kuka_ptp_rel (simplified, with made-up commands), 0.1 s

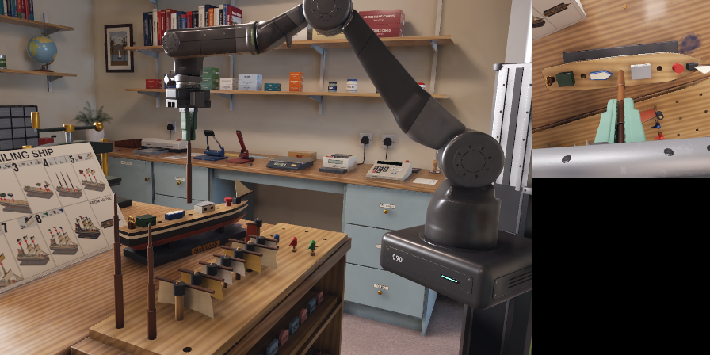R joints 48 52 41 0 86 26, 457 -539 298, 0 0 -100, -96 -28 0, 7. Torso joints 488. Base. Camera 927 534 403, -55 -82 -18, -83 55 3

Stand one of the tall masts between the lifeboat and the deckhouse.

PTP_REL {A1 -0.03, A2 -0.05, A3 0.34, A4 0.00, A5 -0.29, A6 0.03}
GRIP(0.0)
